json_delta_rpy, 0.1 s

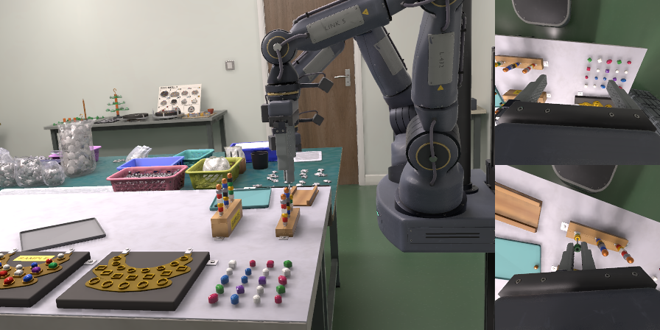R 402 49 970, 0 0 -100, -39 92 0, 12. L 363 330 1079, 0 0 -100, 0 100 0, 110. Base. Camera 208 1390 1297, 22 -95 -21, -98 -20 -8

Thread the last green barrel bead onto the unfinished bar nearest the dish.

{"right": {"position": {"x": -0.1, "y": -0.2, "z": -4.4}, "grip": 0.00}}
